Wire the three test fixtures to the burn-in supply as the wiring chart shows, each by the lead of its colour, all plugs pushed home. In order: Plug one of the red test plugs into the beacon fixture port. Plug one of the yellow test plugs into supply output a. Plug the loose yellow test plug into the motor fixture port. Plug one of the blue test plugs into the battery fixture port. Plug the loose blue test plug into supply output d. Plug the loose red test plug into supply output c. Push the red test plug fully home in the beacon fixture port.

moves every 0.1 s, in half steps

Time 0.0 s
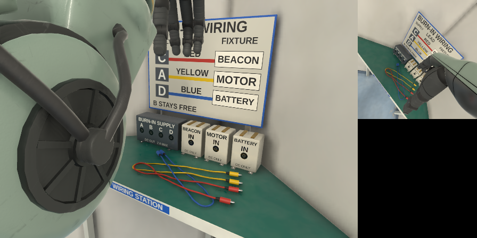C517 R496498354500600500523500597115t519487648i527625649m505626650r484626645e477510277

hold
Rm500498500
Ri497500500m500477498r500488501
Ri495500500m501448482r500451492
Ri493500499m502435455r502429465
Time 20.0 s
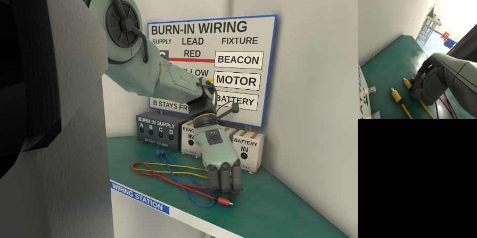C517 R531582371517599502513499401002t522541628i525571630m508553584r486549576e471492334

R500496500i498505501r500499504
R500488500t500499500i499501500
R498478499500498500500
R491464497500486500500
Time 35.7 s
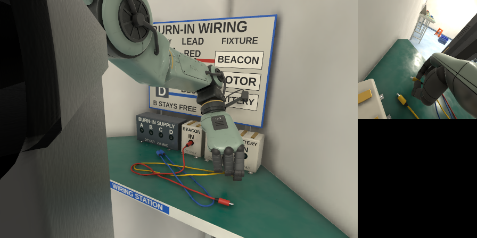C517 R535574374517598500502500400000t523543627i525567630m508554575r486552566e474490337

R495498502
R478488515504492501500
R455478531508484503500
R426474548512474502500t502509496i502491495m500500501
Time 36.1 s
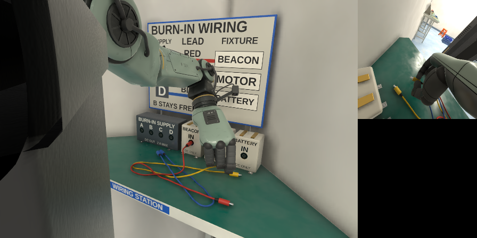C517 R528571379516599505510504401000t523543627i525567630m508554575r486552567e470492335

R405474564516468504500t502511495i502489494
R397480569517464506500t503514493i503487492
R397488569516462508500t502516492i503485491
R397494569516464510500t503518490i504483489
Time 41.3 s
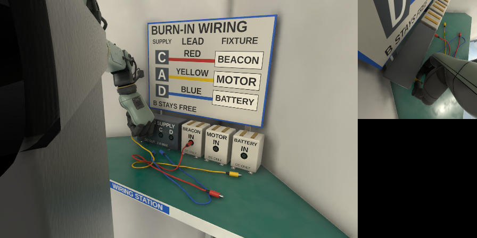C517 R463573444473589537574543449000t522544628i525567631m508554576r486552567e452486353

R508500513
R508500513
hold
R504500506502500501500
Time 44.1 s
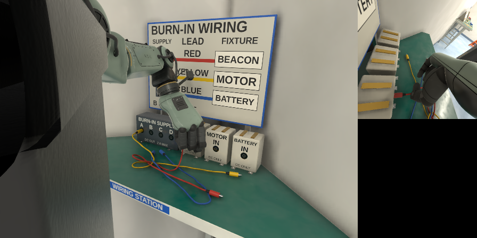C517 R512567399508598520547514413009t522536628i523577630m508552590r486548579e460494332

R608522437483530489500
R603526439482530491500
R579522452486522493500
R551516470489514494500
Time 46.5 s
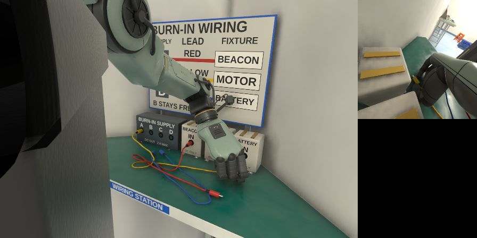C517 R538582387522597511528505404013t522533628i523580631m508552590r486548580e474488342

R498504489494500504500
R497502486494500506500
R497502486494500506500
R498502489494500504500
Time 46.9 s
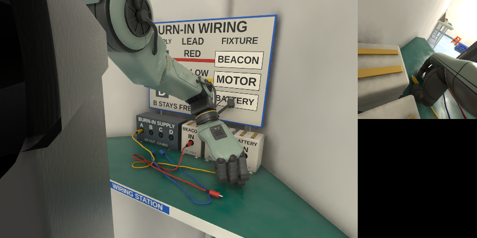C517 R537582384518598507528501404014t522533628i523580631m508552590r486548580e474488343

R499502496
R499504497
hold
Rt501500501
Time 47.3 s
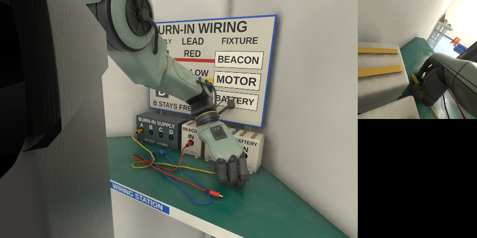C517 R537583383518598506528501404014t522533628i523580630m508552590r486548580e475488343

hold
hold
R501500498498506499500i500499500
R499498496498510499500t500499500i501495500
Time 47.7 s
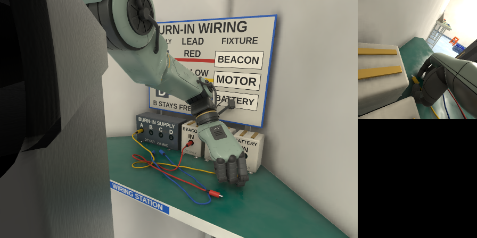C517 R537582383518598505525500403014t523533629i523579630m508552590r486548580e475487344

R500502494500512500500
R500504494500512500500i501495500
R500502494500512500500i500495500
R498502495500512500500i500495500
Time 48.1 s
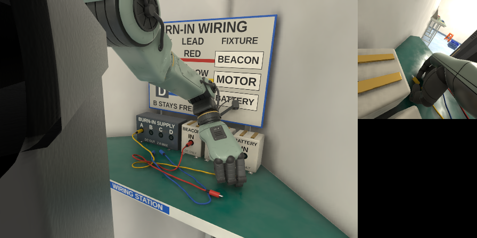C517 R537583382519598503516500401011t522533628i524572630m508552590r486548580e477486346

Ri500495500
R499502497i501495500
Ri501495500
Ri501495500
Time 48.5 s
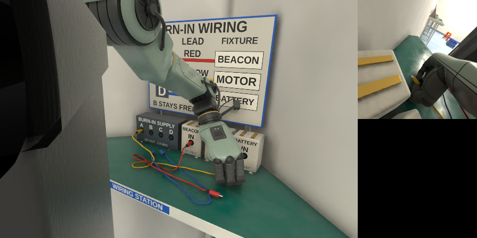C517 R536583382519598503515500401008t523533628i525567630m508552590r486548580e477485346

Ri500495500
Rt500505499i500497498m500500499
Rt501514495i502490493m500500497r500501497
Rt502522491i504484488m500499496r500500496
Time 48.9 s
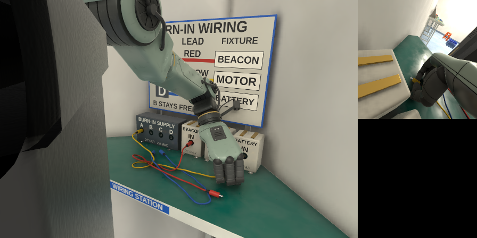C517 R536583381519598503515500401001t523538627i525562628m508552588r486549578e477485346

Rt502520490i504483488m500500496
Rt502519492i504482489m500500496r500500497
Rt501514495i503484491m500500496r500500497
Rt501509497i503488494m500500496r500500497
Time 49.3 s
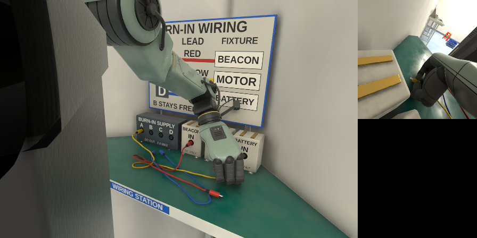C517 R536583381519598503515500401000t523540627i525562630m508552583r486549574e477485346

R500500500m500500496r500501497
R499498502t501512495i503486491m500500496r500501497
R499490502t502515493i504484489m500500496r500501497
R500482500t501511496i503487492m500500497r500501497
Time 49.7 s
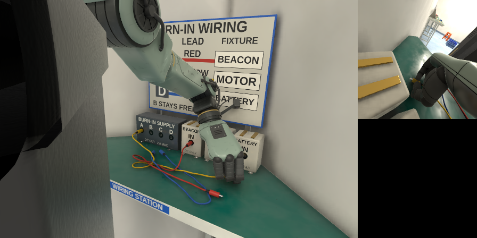C517 R536581382519598503515500401000t522539627i525562630m509552578r486550570e477486345

R501474498t501507497i502490494m500501497r500501497
R501470498
R500470500m500502499r500501498
R500476500t501510496i501488492r500501499
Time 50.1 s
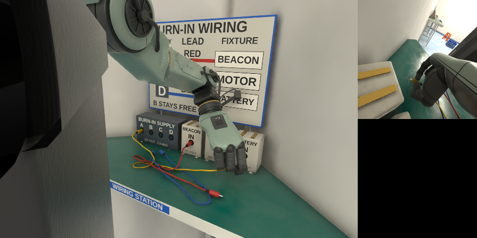C517 R536575382519598503515500401000t522539628i527562631m509554576r486551567e475488342

R500488500t502513494i502486490
Rt502509496i501490493m500500499r500501500
Rt502508496
Ri502491494
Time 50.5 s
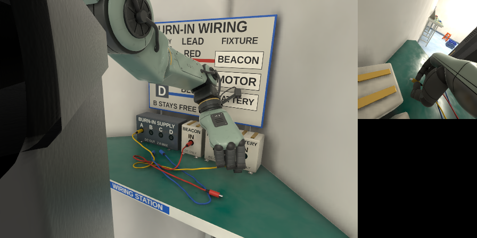C517 R536574381519598503515500401000t523539628i525562631m509554575r486552567e475488341

R499498502m500500501
R490486505501488503500
R480474508503472503500
R469474508507458505500t501509496i502489493
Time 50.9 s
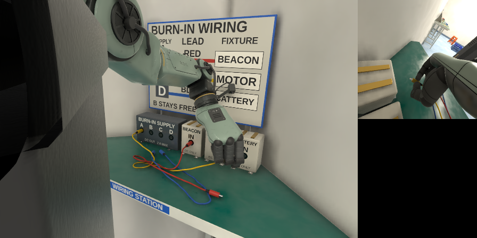C517 R533570383516598507529502404000t523539628i525562631m509554576r486552567e471491337

R462480510506450506500t501512495i503487491
R460490511506446508500t502514493i503485489
R461502514506444508500t502517492i502483487
R461512514506444508500t502519491i504481486
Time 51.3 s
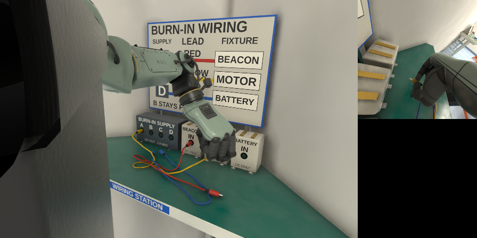C517 R524569386505599516565509424000t523539628i526562631m509554576r486552567e461496323

R464518512506446508500t503521489i505480484
R471518509504458508500
R481516506502472505500
R490512503501486503500t502518491i504481485
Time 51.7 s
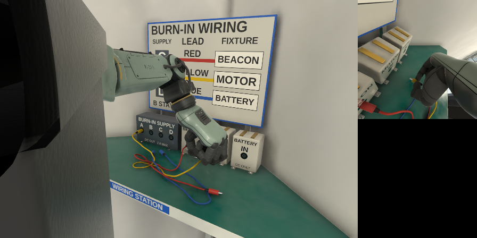C517 R518573388495598517583514445000t523540627i525562631m509554576r486552567e457498315

Rt502516493i504482487m500500499
Rt501511495i503486490m500500498r500500499
Rt501507498i502490493
hold
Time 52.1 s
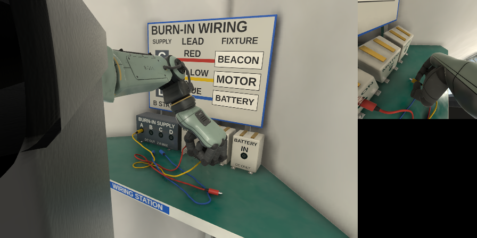C517 R518573388495598518583514446000t523539628i525562631m509554574r486552566e457498315

Rm500500501
hold
hold
hold
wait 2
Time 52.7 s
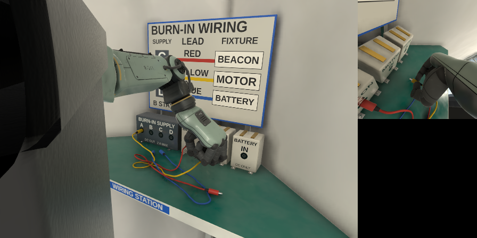C517 R518573388495598518583514446000t523539628i525562631m509554575r486552566e457498315

hold
hold
hold
hold
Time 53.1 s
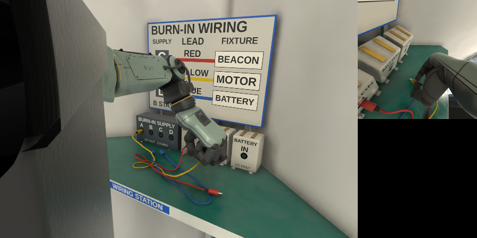C517 R518573388495598518583514446000t523539628i525562631m509554575r486552566e457498315

hold
hold
hold
hold
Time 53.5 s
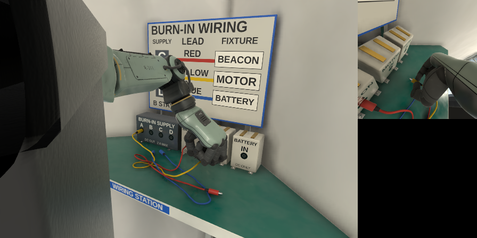C517 R518573388495598518583514446000t523539628i525562631m509554575r486552566e457498315

hold
hold
hold
hold
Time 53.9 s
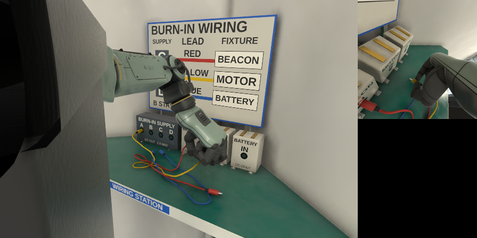C517 R518573388495598518583514446001t523539628i525562631m509554575r486552566e457498315

hold
hold
hold
hold
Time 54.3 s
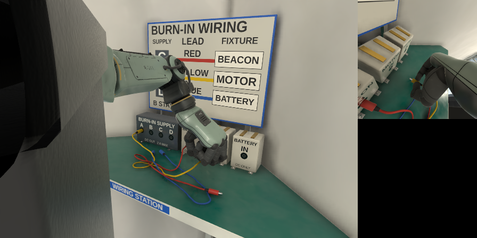C517 R518573388495598518583514446001t523539628i525562631m509554575r486552566e457498315

hold
hold
hold
hold
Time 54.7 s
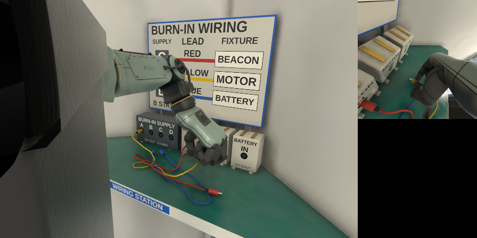C517 R518573388495598518583514446001t523539628i525562631m509554575r486552566e457498315

hold
hold
hold
R512498519503500499500
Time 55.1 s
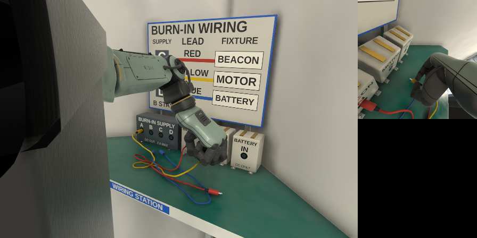C517 R519573389495598518583514446001t523539628i525562631m509554575r486552566e457498315

R523498538503500497500
R527498548t501509496i503489492r500500501
R528500546
R523498536
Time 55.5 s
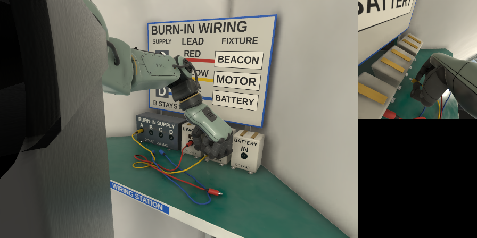C517 R525573399496598519583514446001t523538628i525562631m509554575r486552567e461496324

R515498522t501512495i503487490
R510498514t501511495
R506498513t500508497i502490493
R504500508
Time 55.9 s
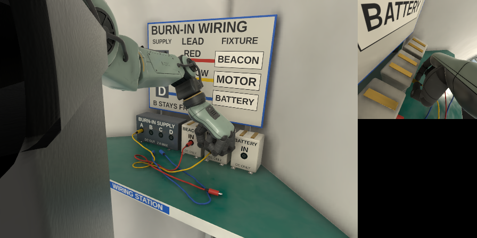C517 R527572402496598519583514446001t523539628i527562631m509554575r486552567e464495329

hold
R501498504502500501500t501511495i500487490
Rt502513494i500485489
Rt503517492i501482486
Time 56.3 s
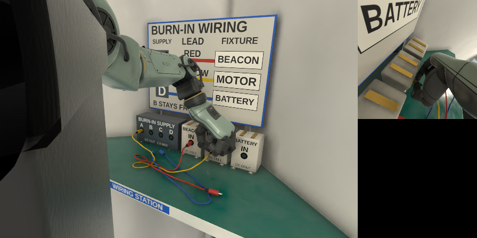C517 R527572402496598520583514446001t522538628i525562630m509554575r486552567e464495329

R502500505t504519490i504481485
R506502508t503515493i504484489
R507500509t503511495i503488491m500500499r500500499
R507500511t503512495i503487491
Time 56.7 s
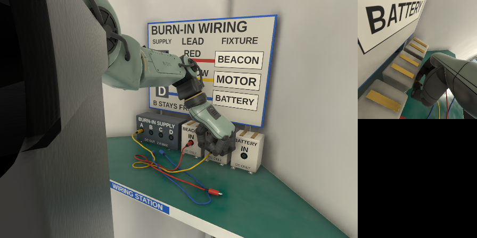C517 R527573403496598519583514446001t522539628i525562630m509554575r486552567e464494330

R508500513t503514493i503485489m499500500
R508498513t504517492i504483487m500500501r500500501
R508498513t504519491i504481486
R508498513t505521489i505479483
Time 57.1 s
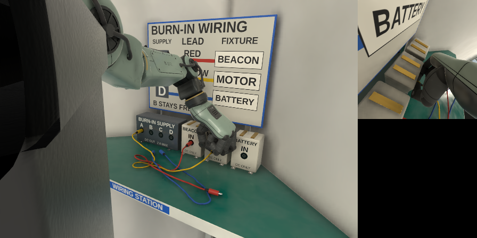C517 R528573404496598519583514446000t521539628i525562631m509554575r486552567e465494331

hold
R504498508
R501498503i505479484
R499498497
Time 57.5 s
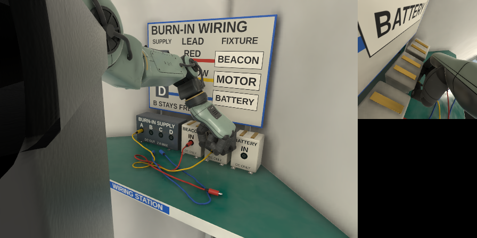C517 R528573404496598520583514446000t522539628i525562631m509554575r486552567e465494331

hold
hold
R498500499t504519490i504481485
Rt504515493i504484488m500500499r500500499
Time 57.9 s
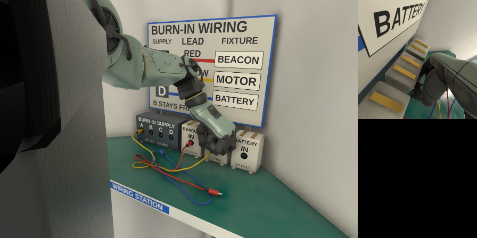C517 R528573404496598520583514446000t522539628i526562631m509554575r486552567e465494330

R500500500t503511495i502488491m500501498r500501498
R502500505t503508497i502490493m500500499
R504500508r499500500
R505498510t503511495i502488491m500499501r500499501
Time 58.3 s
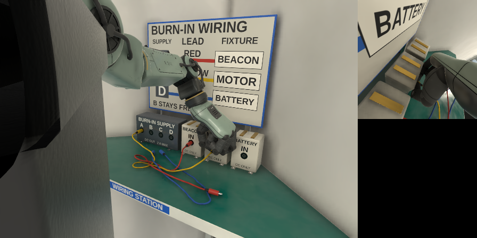C517 R528573404496598519583514446001t522538628i525562631m509554574r486552566e465494331

R507500511t504513494i503486490
Rt504516493i504484488
Rt504518491i504482486
Rt505520490i505480485m500500501
R506498508t505521489i505480484
R503498503
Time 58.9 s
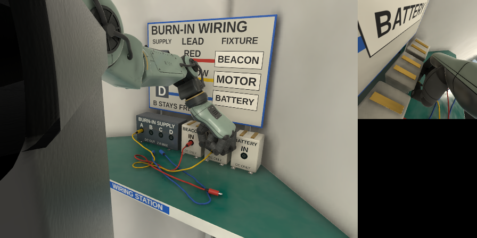C517 R528573404496598519583514446000t522539628i525562631m509554576r486552567e465494331

R500498500
hold
hold
R501500503t504516492i504484488
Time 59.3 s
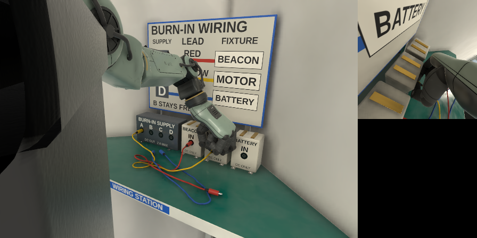C517 R528573404496598520583514446000t522539628i525562631m509554576r486552567e465494330

Rt501506498i501494497
Rt500499500i500500501
Ri500501500
R500500500t500499500
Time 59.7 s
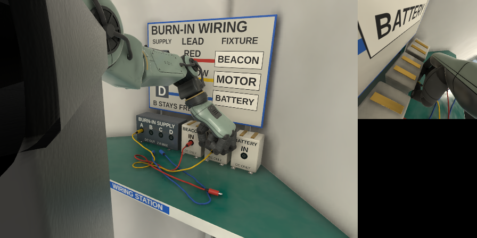C517 R528572404496598520583514446002t522538628i525563631m509554576r486552567e465494331

R499498497t501499500i500501499
R494490487t501496500i500503500
R489480477t501493500i499509500m500499504r500499504
R481472464t500494500i498513500m500499507r500497507
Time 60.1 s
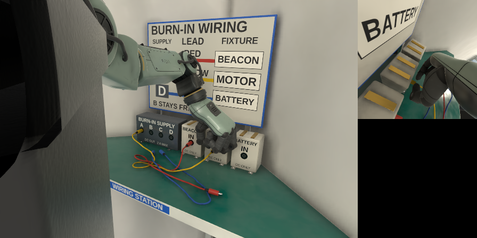C517 R526569401496598520583514446010t523532628i525569631m509553578r486551569e463495328

R471470458t500498500m499500507r500497508
R449474475499498497500t500502500m499500507r500498508
R425480503498494495500t500503500m499500507r500500506
R408490525496492492500t500503500m500499506r500500504
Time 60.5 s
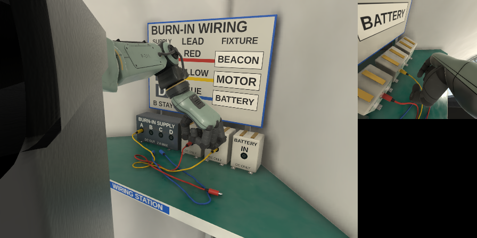C517 R514564397499598519585511448013t522533628i523577631m508553587r486549578e457498319

R399502538496490492500t500503500m500500503
R398512546496490492500m500500502
R401520550496490492500m500500501
R405528551498490495500
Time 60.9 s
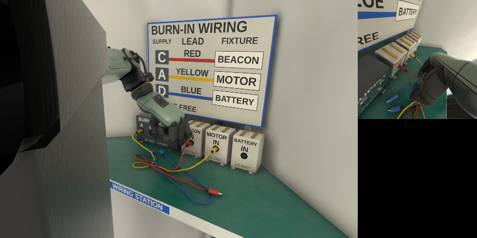C517 R492567407505599516589503454010t522536628i523577631m508552590r486548579e453497322

R410534549498490495500
R430530536499492496500
R456522522
R480512510500498500500
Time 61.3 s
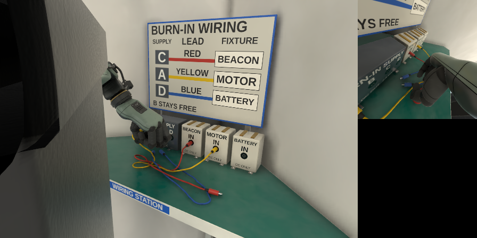C517 R479573414507598516591500458010t522536628i523577631m508552590r486548579e450495330

hold
R500502500
hold
R499502502499502502500t500498500i500502500
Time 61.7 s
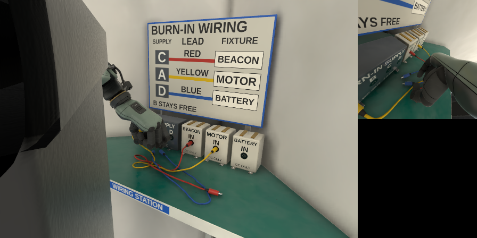C517 R479573414507599515591500458010t522536628i523577631m508552590r486548579e449495331

R502510511499520502500
R507518522500536500500
R507522522500536500500
R505524515500526500500
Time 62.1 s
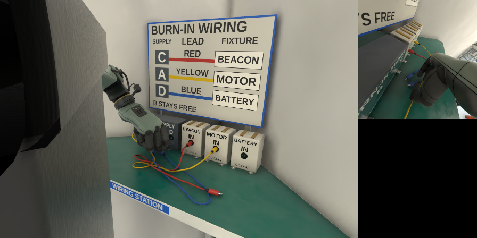C517 R480577418510599514579500438013t522534628i523579631m508552590r486548579e449490344

R502520505500510500500
R501516498500494500500
R499514496500482500500
R498512495500478500500
